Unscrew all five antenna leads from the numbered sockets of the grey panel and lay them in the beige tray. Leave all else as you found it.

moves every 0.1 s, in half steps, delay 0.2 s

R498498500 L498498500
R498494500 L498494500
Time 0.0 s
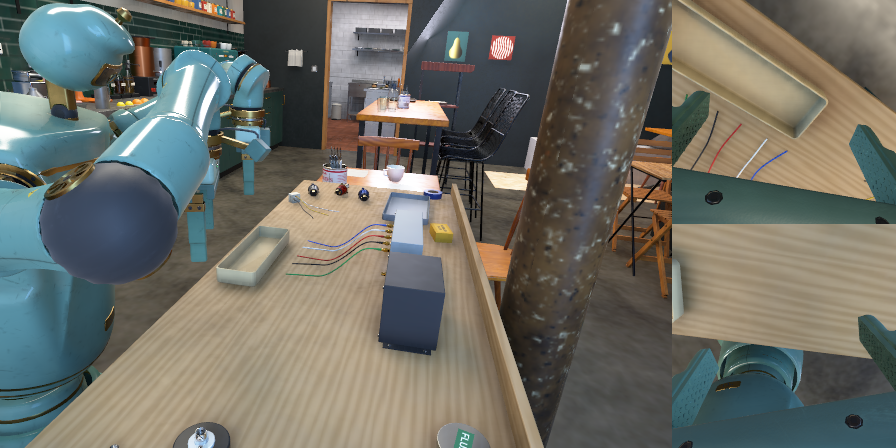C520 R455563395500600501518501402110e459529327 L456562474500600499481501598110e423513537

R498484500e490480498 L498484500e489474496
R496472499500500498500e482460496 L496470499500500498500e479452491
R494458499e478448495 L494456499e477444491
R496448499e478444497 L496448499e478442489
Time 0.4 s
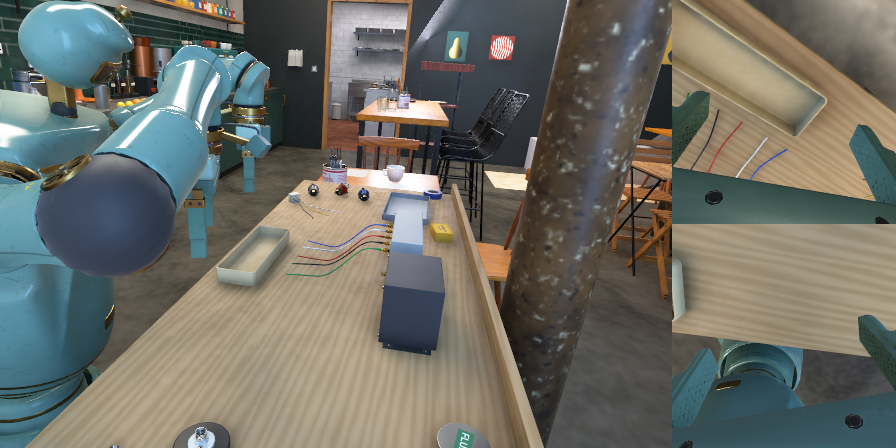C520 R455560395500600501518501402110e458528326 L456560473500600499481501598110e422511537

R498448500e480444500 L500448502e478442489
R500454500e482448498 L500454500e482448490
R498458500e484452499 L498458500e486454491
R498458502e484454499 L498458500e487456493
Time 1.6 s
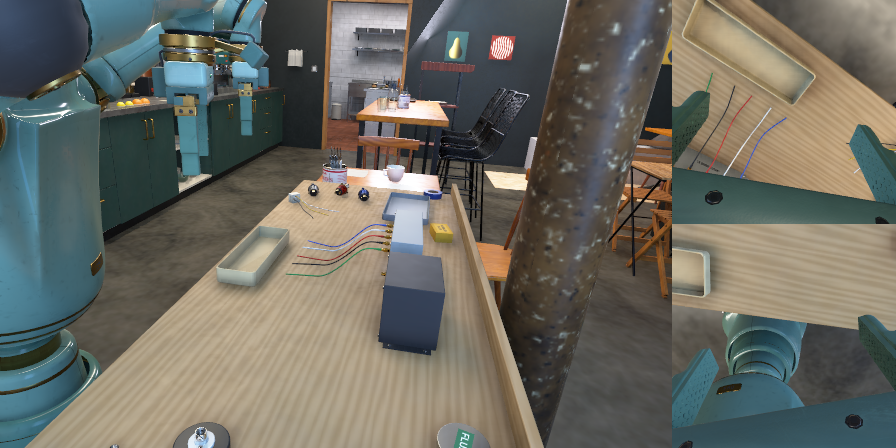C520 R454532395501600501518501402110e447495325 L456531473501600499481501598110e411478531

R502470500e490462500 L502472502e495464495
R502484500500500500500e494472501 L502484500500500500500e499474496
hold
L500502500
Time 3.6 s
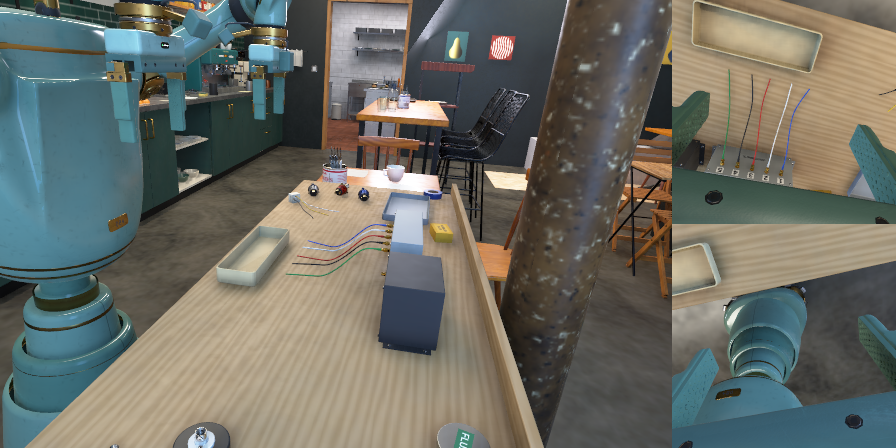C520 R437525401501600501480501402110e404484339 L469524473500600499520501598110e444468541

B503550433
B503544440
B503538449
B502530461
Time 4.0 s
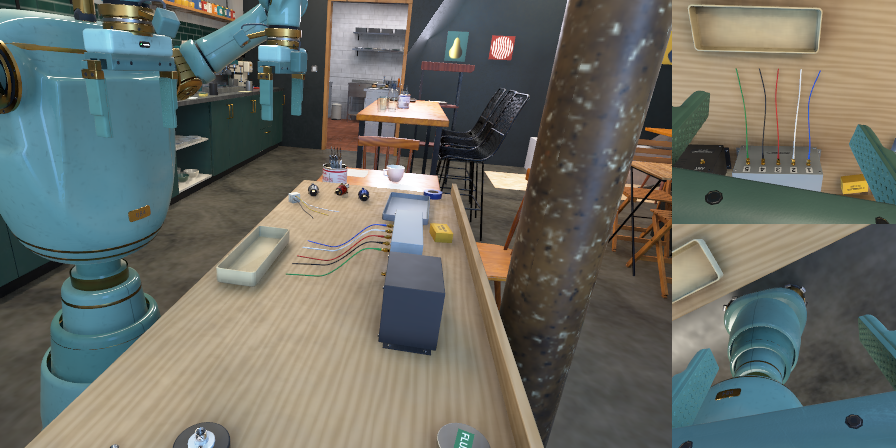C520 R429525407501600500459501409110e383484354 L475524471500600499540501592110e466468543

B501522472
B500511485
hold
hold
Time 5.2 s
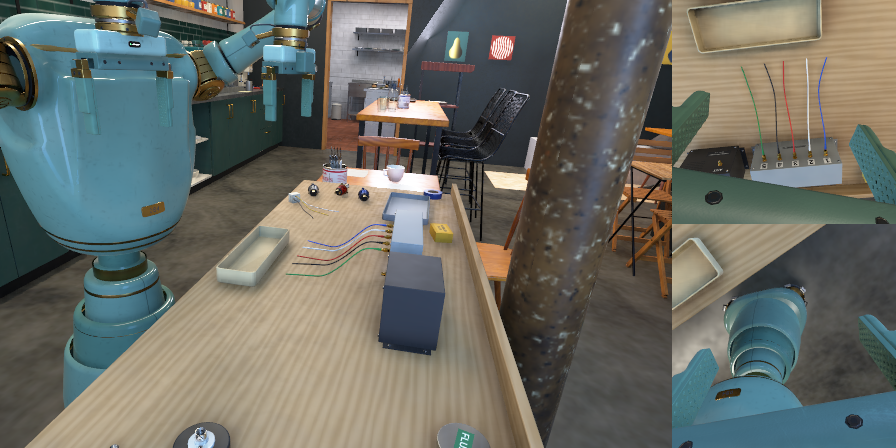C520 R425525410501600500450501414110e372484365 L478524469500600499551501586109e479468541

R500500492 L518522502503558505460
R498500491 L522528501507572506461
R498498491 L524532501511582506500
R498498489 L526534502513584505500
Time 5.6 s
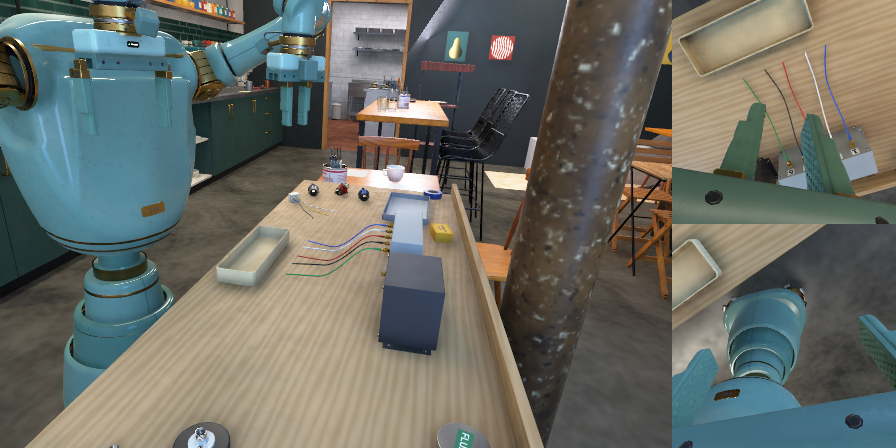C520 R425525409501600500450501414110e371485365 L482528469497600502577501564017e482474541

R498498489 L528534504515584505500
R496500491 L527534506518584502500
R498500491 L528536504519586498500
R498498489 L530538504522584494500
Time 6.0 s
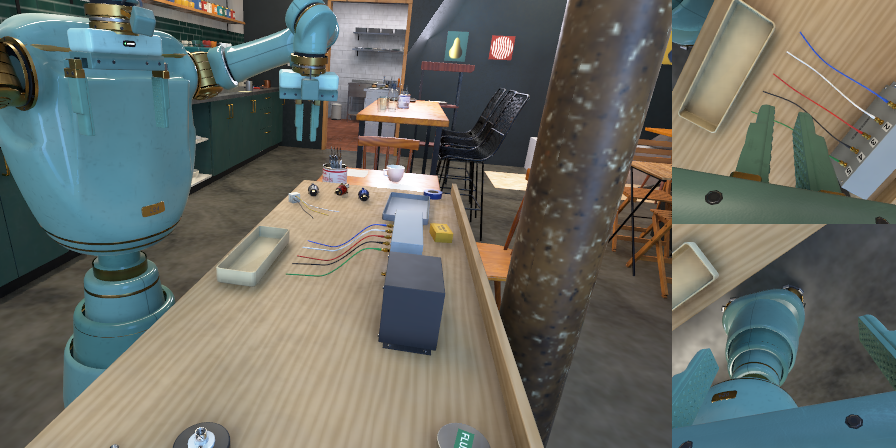C520 R425525407501600500450501414110e369485364 L488536470498599514600501507016e486483535

R498498489 L529538506522582492500
R496500491 L531538507521582488500e510552490
R498500491 L531538507520582482500
R498498491 L533540507522582476500e509546506
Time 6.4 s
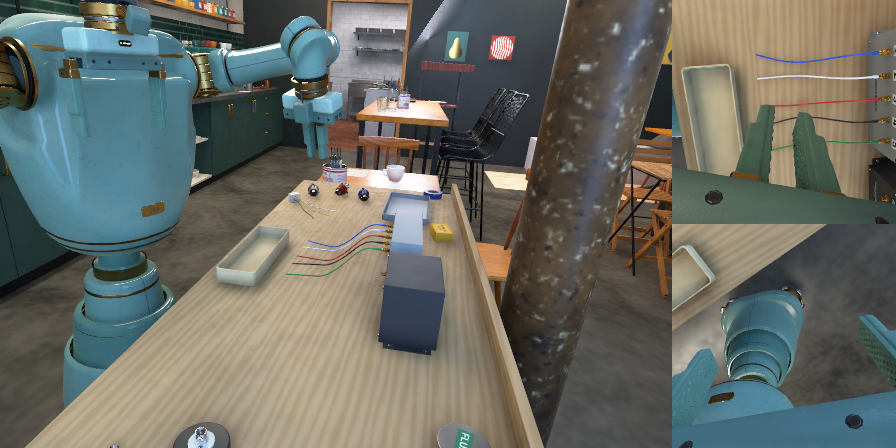C520 R425525405501600500450501414110e368485364 L494544471514596525585501447016e488491529

R498498491 L533538507521578470500e509550516
R496500491 L531538507516576465500
R496500491 L531540507511576459500e508580551
R498498491 L534540505505572456500e500592566
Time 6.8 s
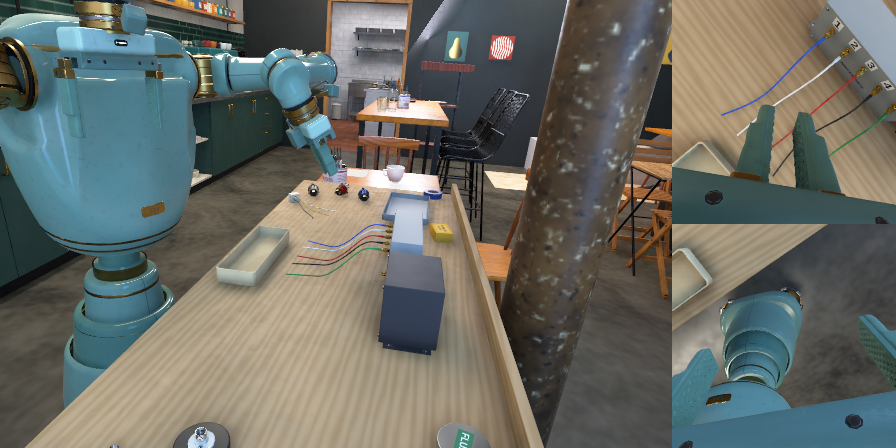C520 R424525402501600500450501414110e366485363 L502553472547586521540501408016e490503530

R498498491 L532538505501568455500e490600584
R498500491 L529534506495560456500e481588596
R497500493 L525530505490552459500
R499498496 L518522502491540467500
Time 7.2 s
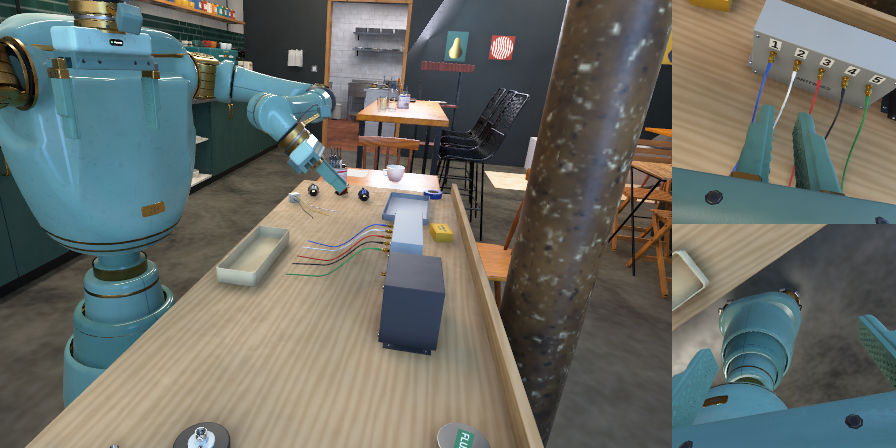C520 R424525400501600501450501414110e365485363 L509561474576565492489500401016e490522544

L510512500494528480500
R498500498 L504506501496514491500
L502502500
hold
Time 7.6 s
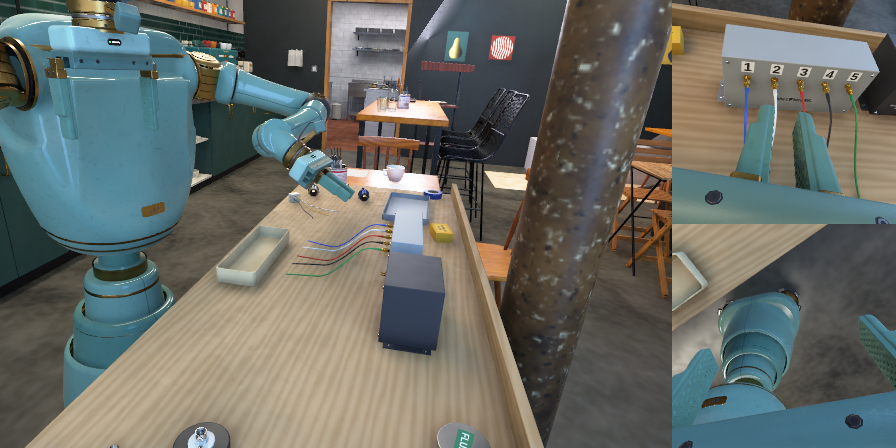C520 R424525399501600500450501414110e364486363 L513565474582548469465501406016e487529559

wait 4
R500498502
hold
hold
hold
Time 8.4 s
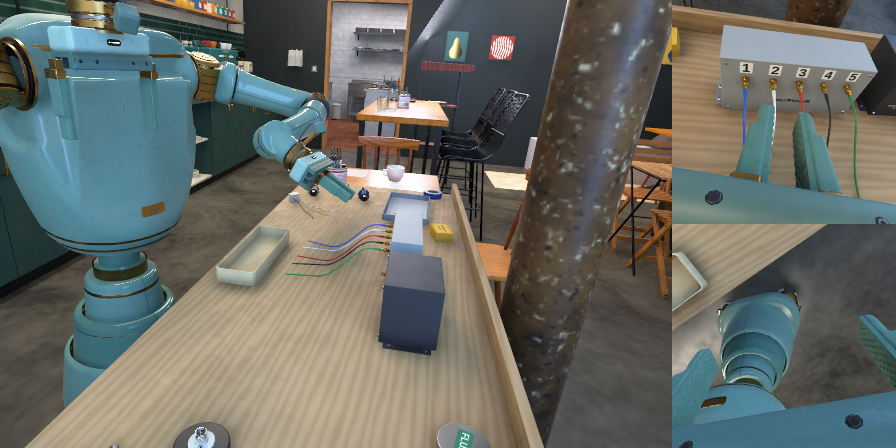C520 R424525399501600500450501414110e364486363 L513566474582547469464500407016e486529560

L505504503500500498500
L515508505503496497500
L530518511507492495500
L542526513512490492500
L548530514516488491500
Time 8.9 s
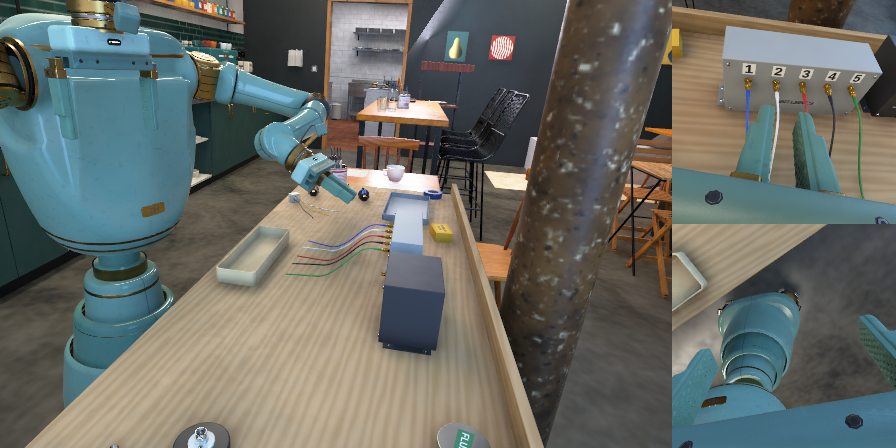C520 R424525399501600500450501414110e364486363 L515567475583547470465501406016e486529560

L548532514519486490500
L549536511530488486500
L546538506543490481500
L539534500558492478500
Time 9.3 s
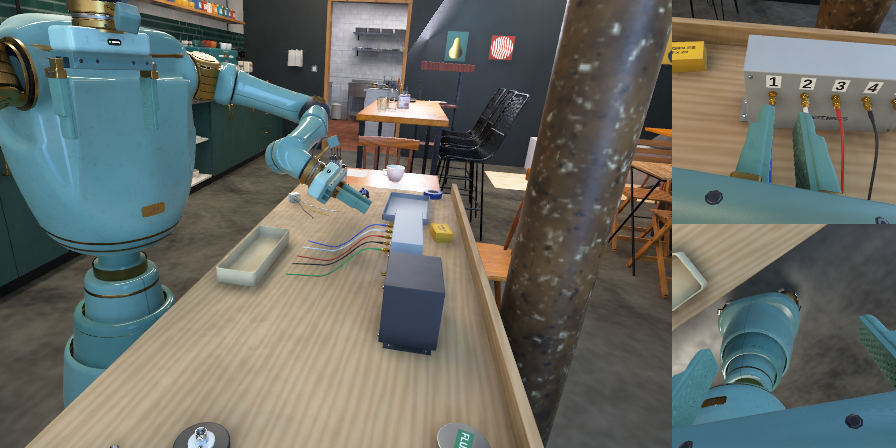C520 R424525399501600500450501414110e364486363 L525573478588544483474514404016e487532556

L531528498571494476500e498518422
L525520497578498478500
L521508496578500482500
L513502499557500490500
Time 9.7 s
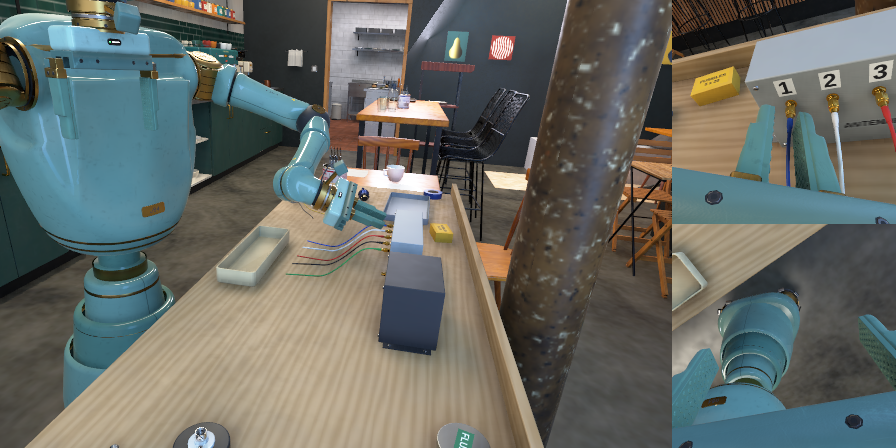C520 R424525399501600500450501414110e364485363 L535581478595531507486561422016e486537539

L506498499536500493500
L502498500517500496500
L500498500504500499500
hold
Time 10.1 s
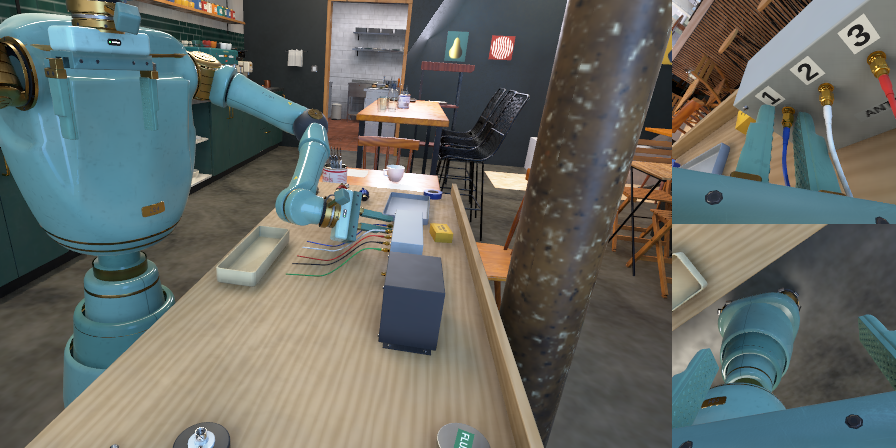C520 R424525399501600500450501414110e364486363 L537582478597520517491586449016e486538533

hold
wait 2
L498500500
L498502500500500500495
hold
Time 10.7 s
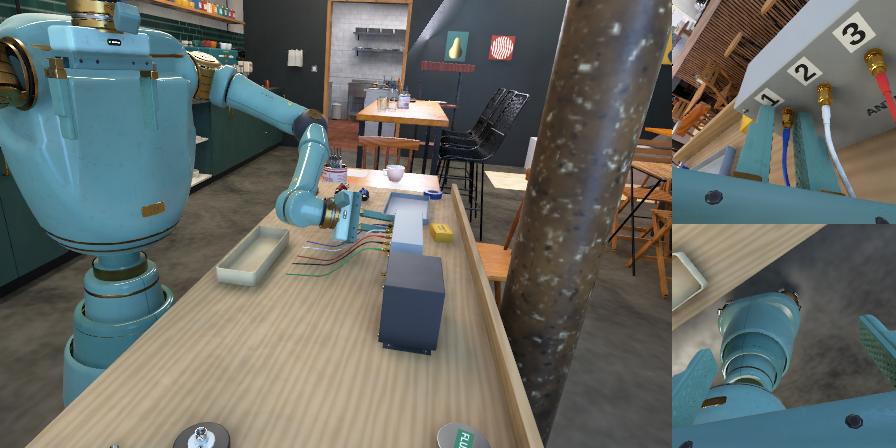C520 R424525399501600500450501414110e364486363 L537582478597519517492587451016e486538532

L498500500500500500497
hold
L500498500500500500497
hold
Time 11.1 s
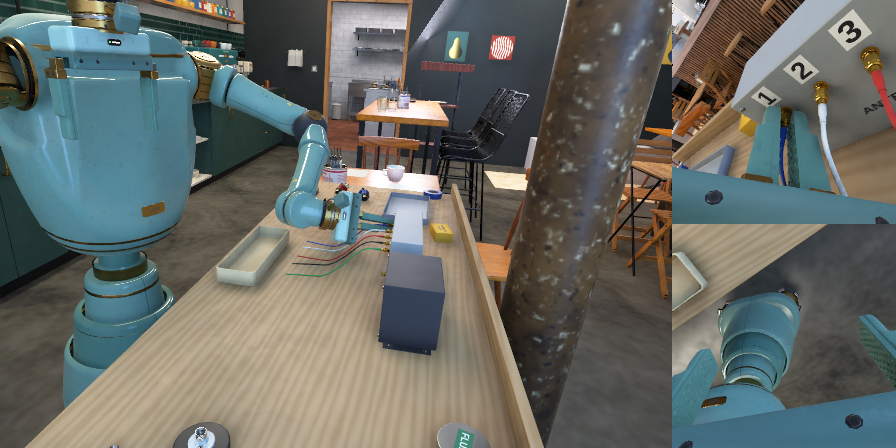C520 R424525399501600500450501414110e364486363 L537583478597519517492587451008e485538532

L500498500496500501500
L498498500477500503500
L498500500451500508500
L498500500423500514500e508488549
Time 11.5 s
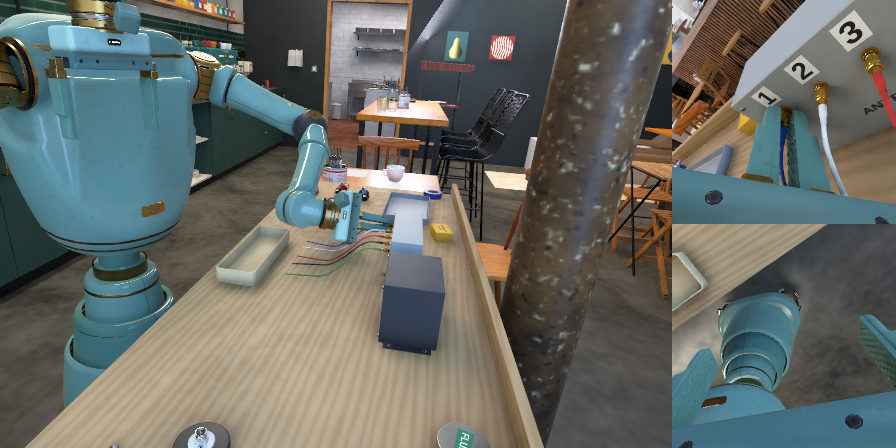C520 R424525399501600500450501414110e364486363 L537583478596521516490583445008e486538533

L498502500400500519500
L498502498389500521500
L497500497387498523500e495496581
L497500497389498521500
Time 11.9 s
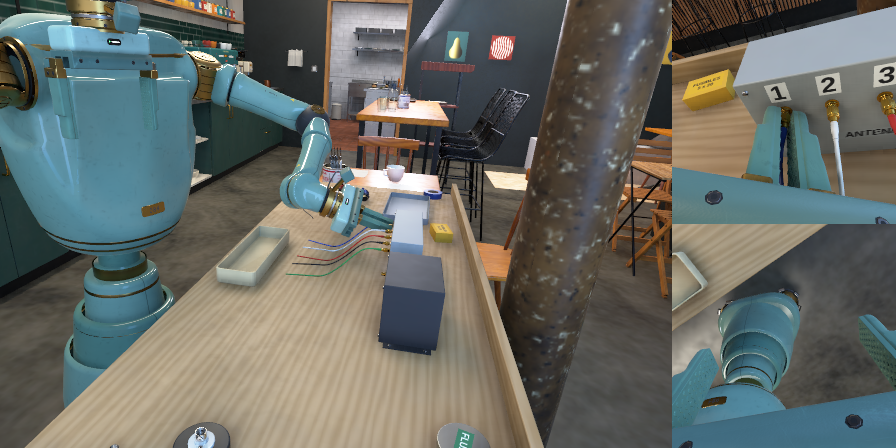C520 R424525400501600500450501414110e364486363 L537583477594535498484538409008e487536542

L497500497389498521500
L495498497389498523500
L495498497393498522500e473528549
L495498497412498518500
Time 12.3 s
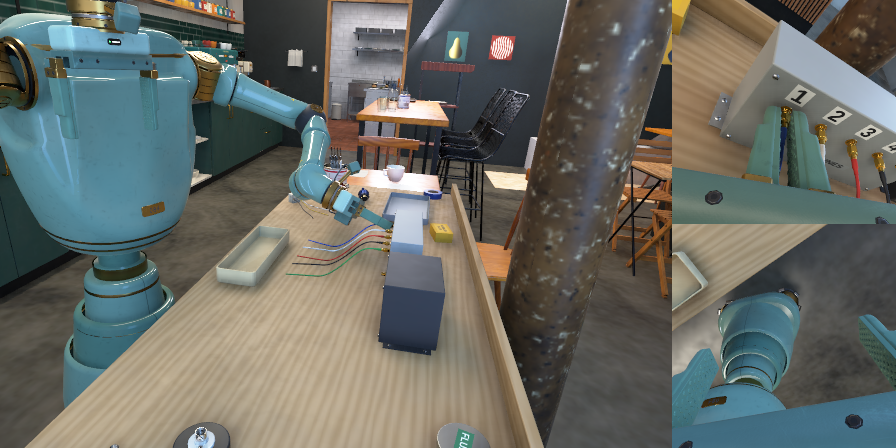C520 R424525400501600500450501414110e364486363 L537583477588534467484455412008e484537559

L495498497435500515508
L495500497465500509500
hold
hold
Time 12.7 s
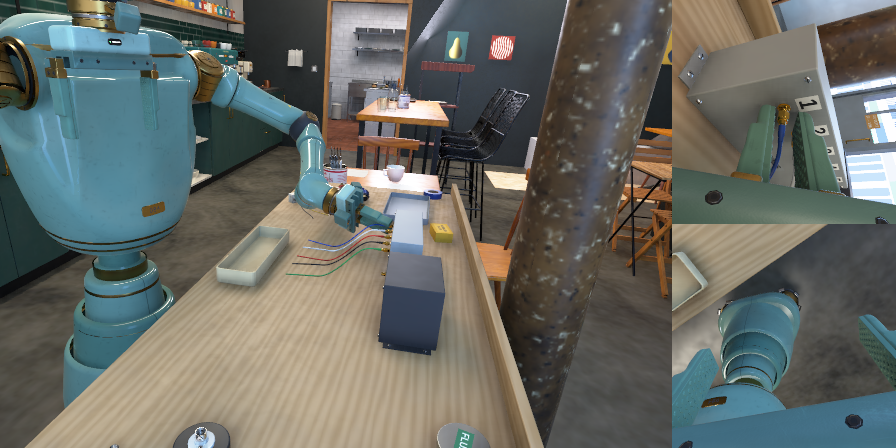C520 R424525399501600500450501414110e364486363 L537582476585518450491412454016e478543568

L500500502504500499500
L500500502524500495500
L500500502547500490500
L502500502577498486500e525468469
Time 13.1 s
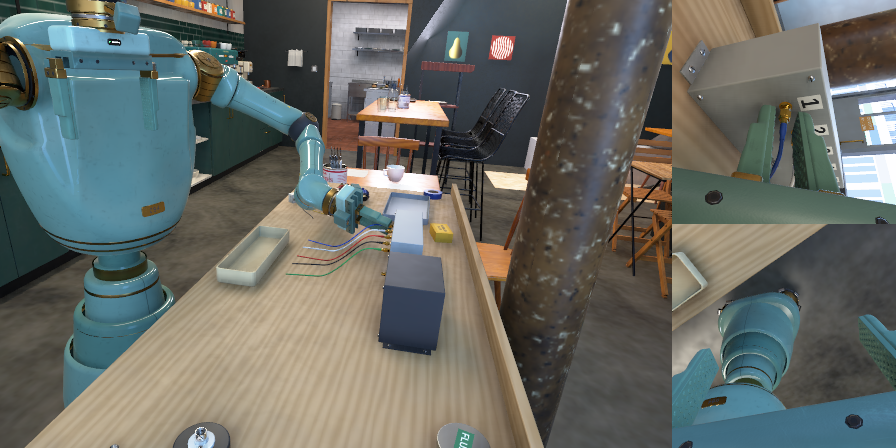C520 R424525399501600500450501414110e364486363 L537582476585519451491413451016e478543568

L502502502600498481500
L502500502611500479500
L501500504615500480500e524480427
L501498504613498479500
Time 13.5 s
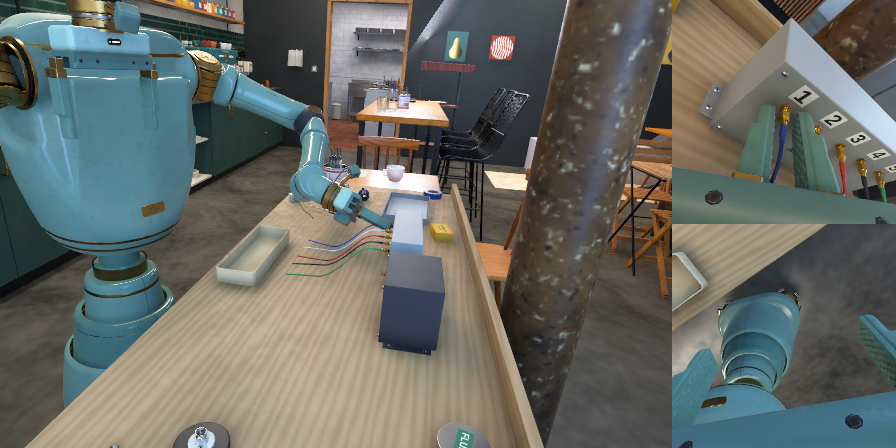C520 R424525399501600500450501414110e364485363 L537583477589534468484458411016e483538562

L501498504613498479500
L500498502615498478500
L500496502609500478500e499508418
L500496502590500482500
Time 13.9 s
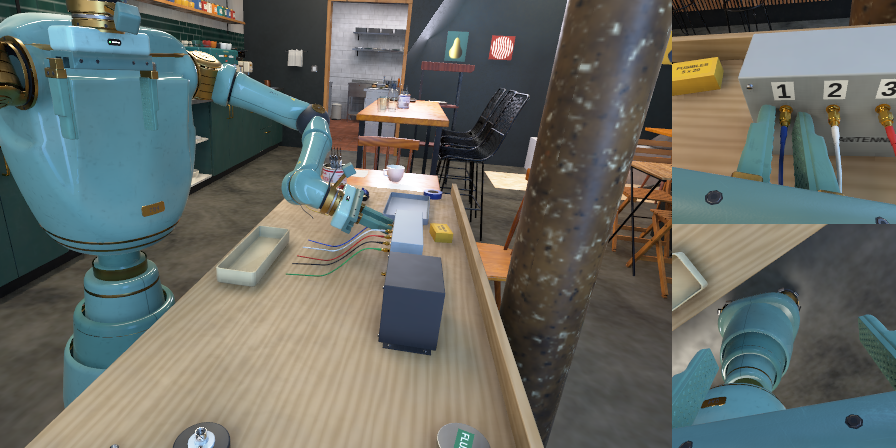C520 R424525399501600500450501414110e364485363 L537583477594535499484541410016e486536546

L500494502564498487495
L500496502534498493500
hold
L500500502502500498497
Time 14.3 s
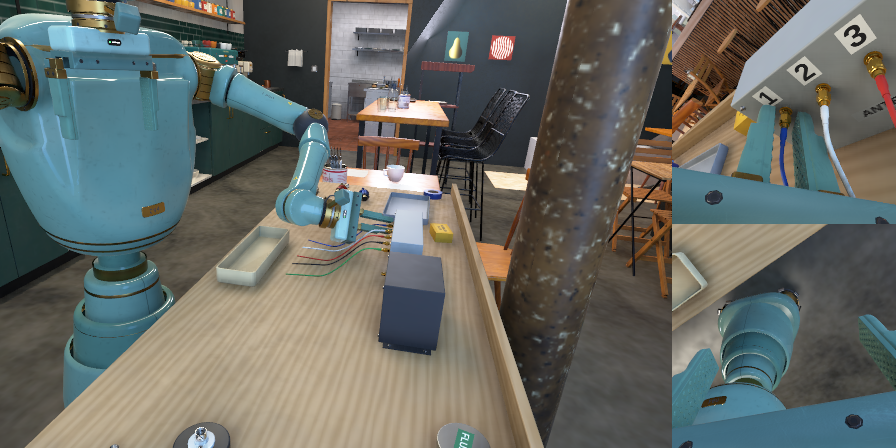C520 R424525399501600500450501414110e364486363 L537582478597520516491586449010e486537533

hold
L500498500498500500497
hold
hold
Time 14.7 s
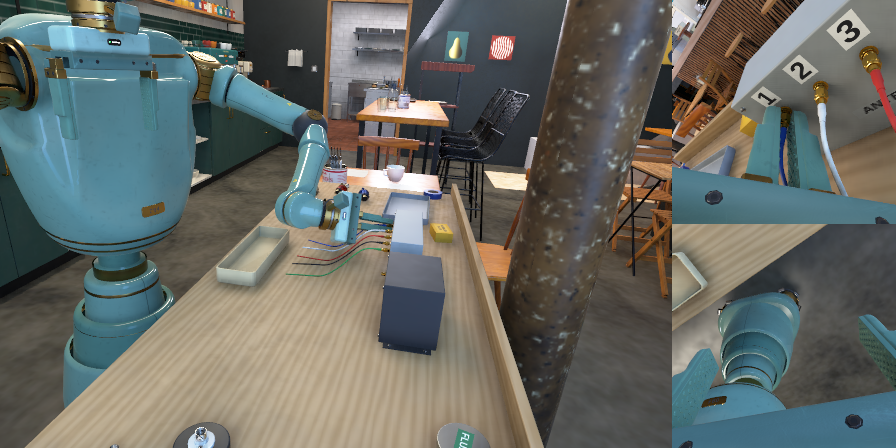C520 R424525399501600500450501414110e364486363 L537582478597519517492587451008e485538532

L500498502496500501500
L500498502476500505500
L500500500453500508500
L498500500423500514500e506486546
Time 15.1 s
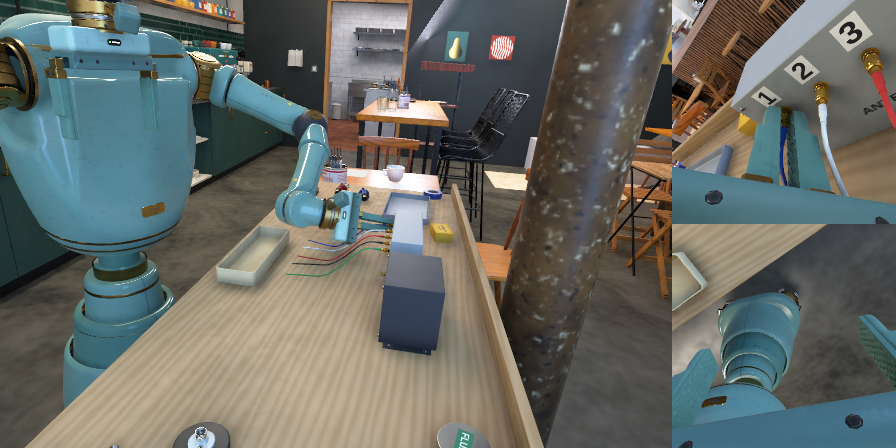C520 R424525399501600500450501414110e364486363 L537582478597521516491585448008e486538532

L498502500400500519500
L498502498389498521500
L497502497389498521500
L497500497387498523500e489504579
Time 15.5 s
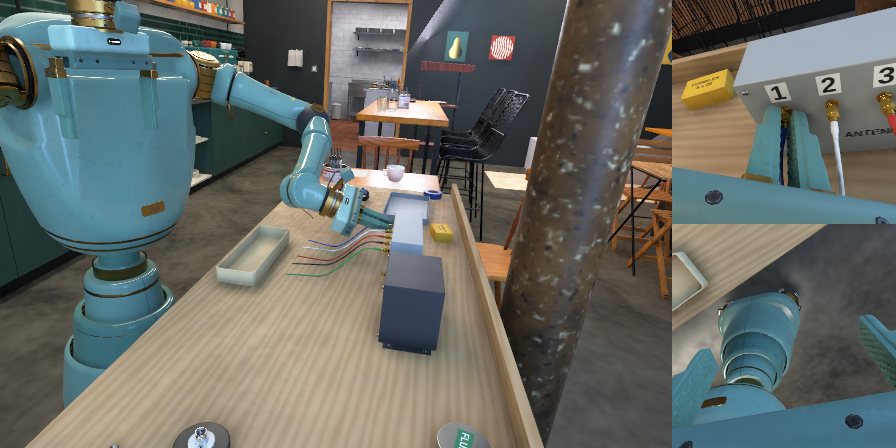C520 R424525400501600500450501414110e364485363 L537583477594535498483538409008e487535542

L497500497389498523500
L497500495387498523500
L495498495391498522500
L495498497410498519500e476528534
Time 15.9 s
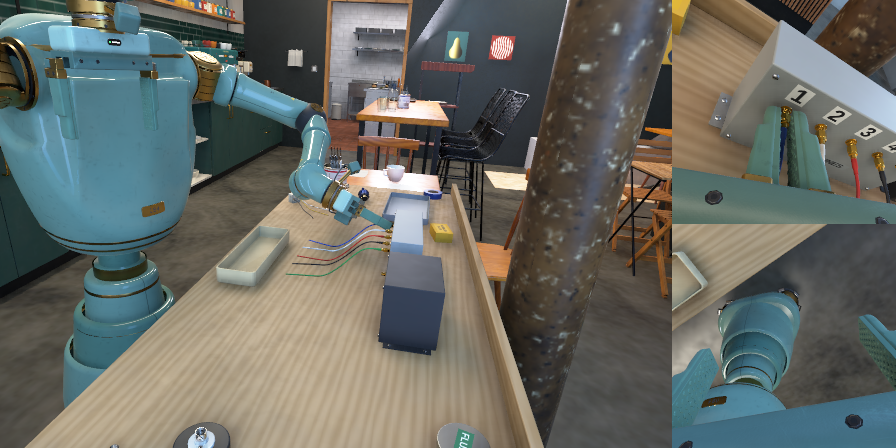C520 R424525400501600500450501414110e364486363 L537583477588534467484456412008e484536559

L495500497435500515508
L495500497467500509500
hold
hold
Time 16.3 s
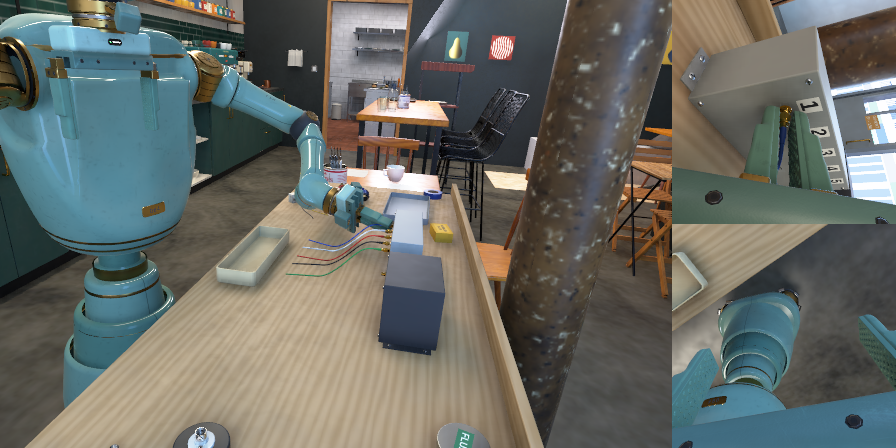C520 R424525399501600500450501414110e364486363 L537582476585518451491413452016e479542568

L500500502504500499500
L500500502522500494500
L502500502547500490500
L502500500577500486500
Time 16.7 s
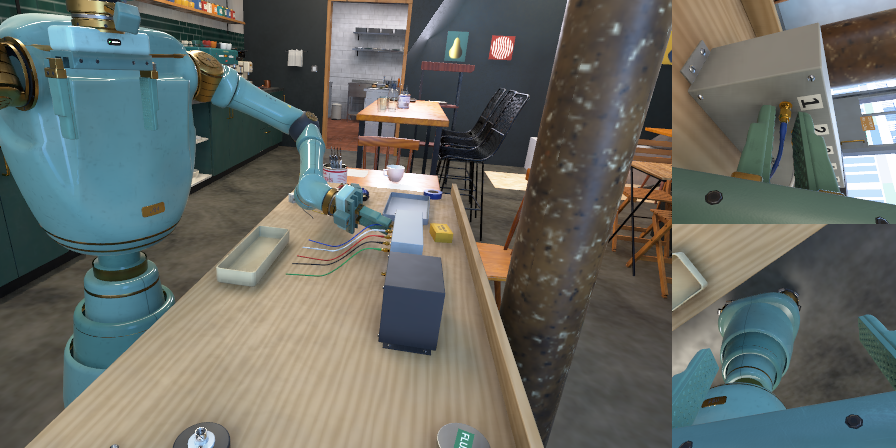C520 R424525399501600500450501414110e364486363 L537582476585519451491413451016e479543568

L502500502598498482500e529468453
L500502502611498479500
L499500504613500479500
L501500504613500479500e517488420
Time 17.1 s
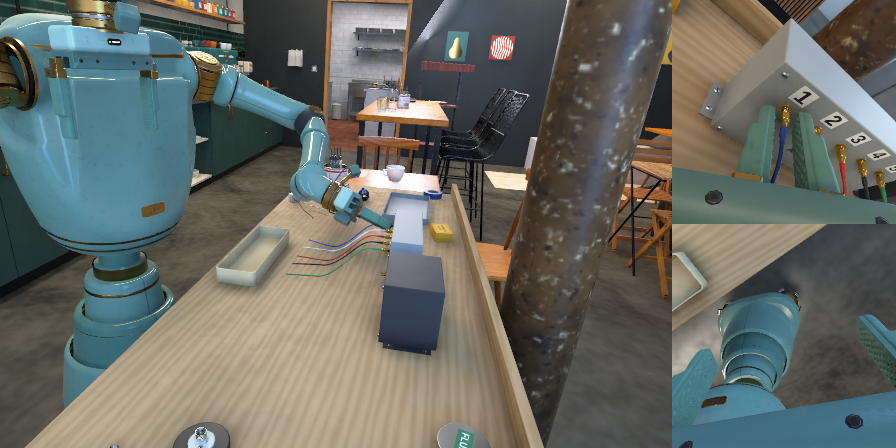C520 R424525399501600500450501414110e364486363 L537583477589534468484458411016e483538562

L501498504613498479500
L502496502613498477500
L500496502609498478500
L500496502590498482500
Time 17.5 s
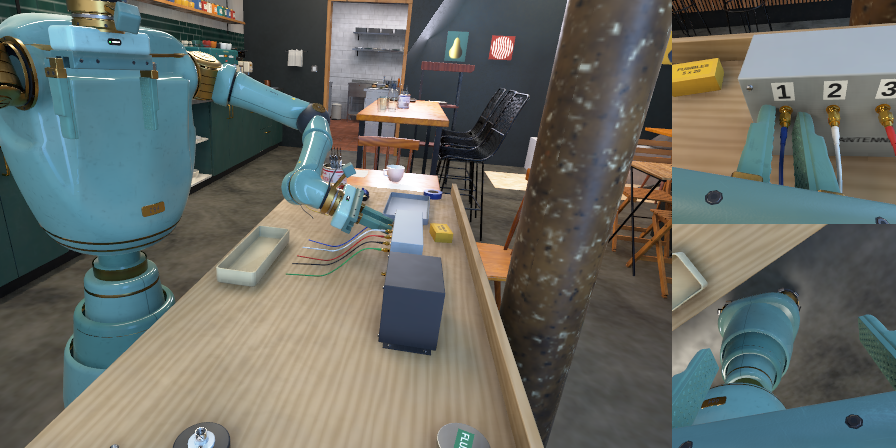C520 R424525399501600500450501414110e364485363 L537583477594535499484541410016e487535546

L498498502564500487495e494506454
L498498502534500493500
L500496502511500498497
hold
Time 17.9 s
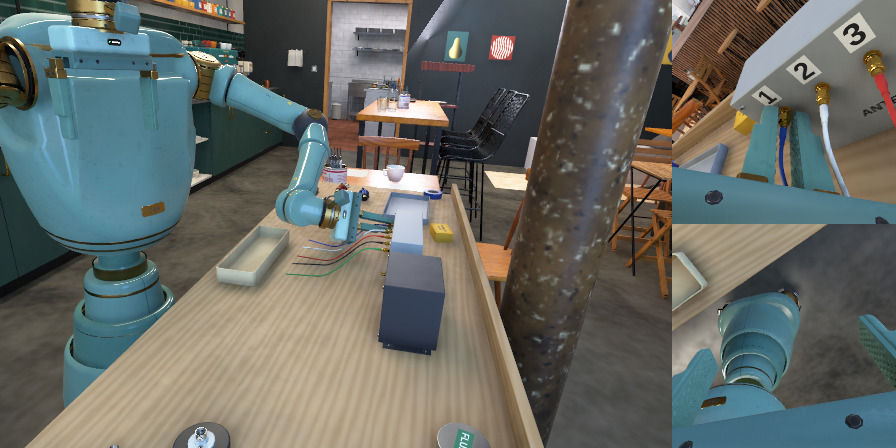C520 R424525399501600500450501414110e364485363 L537583478597520516491586449011e486537533

L500498500498498500497
hold
L500498500496500499500
L500500502477502503500
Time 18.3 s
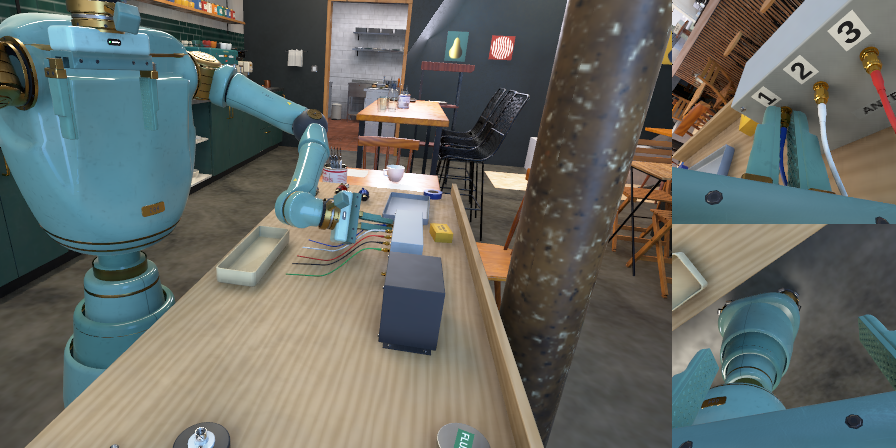C520 R424525399501600500450501414110e364485363 L537582478597519517492587451008e485538531

L500500500453500508500
L500502500423500516500
L498502500400500519500
L498502498389498521500e502492578
